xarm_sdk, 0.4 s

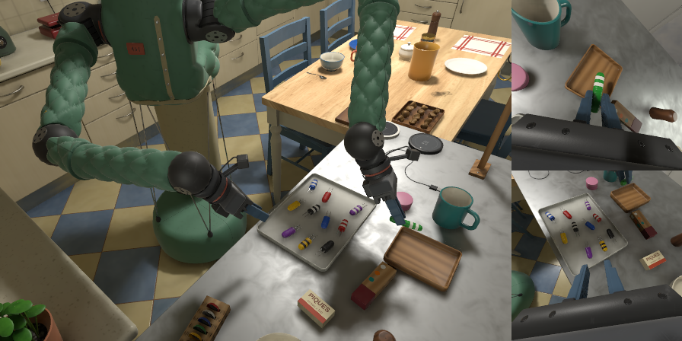R 801 403 995, -15 64 -75, 85 47 24, 28. L 793 740 961, 41 44 -80, 90 -33 29, 17. Camera 1370 444 1615, -76 -6 -65, -3 100 -6
right.set_servo_cartesian([800.8, 403.2, 995.5, 162.6, -38.1, 129.9])
right.set_gripper_position(216)
left.set_servo_cartesian([792.6, 739.8, 961.2, 160.3, -32.1, 80.7])
left.set_gripper_position(131)

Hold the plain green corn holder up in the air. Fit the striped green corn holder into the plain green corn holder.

right.set_servo_cartesian([805.5, 411.3, 943.2, 175.0, -50.8, 126.6])
left.set_servo_cartesian([802.5, 767.2, 930.7, 177.2, -39.8, 69.5])
left.set_gripper_position(0)
